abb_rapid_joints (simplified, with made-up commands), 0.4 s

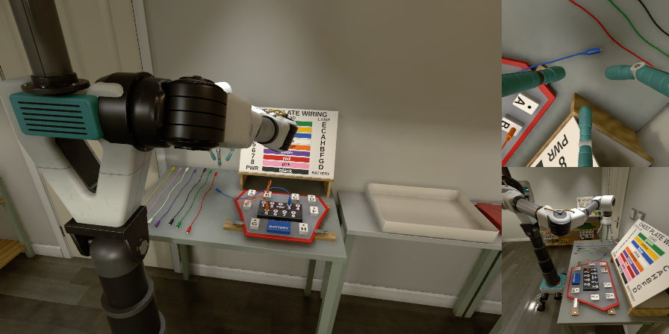R joints 65 24 -68 87 67 -98 50, 638 -85 1023, 2 3 -100, 99 13 2, 50, tips 0 -32 199, 27 16 200, -27 16 199. Torso joints 521. Base. Camera -415 -365 1549, 88 12 -46, 15 -99 2
MoveAbsJ [65.4,24.2,-68.1,87.4,66.7,-97.6,49.5], v10, fine, tool0;
g_MoveTo 49.9;
Set_thumb [0.0,-31.7,199.2];
Set_index [27.3,15.6,199.7];
Set_middle [-26.7,15.6,199.3];
Set_torso [520.8];
Set_base [0.0,0.0,0.0];

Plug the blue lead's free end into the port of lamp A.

MoveAbsJ [58.9,19.7,-70.9,78.0,59.7,-88.8,55.7], v300, fine, tool0;
g_MoveTo 50.2;
Set_index [27.1,15.8,199.6];
Set_middle [-26.7,15.7,199.3];
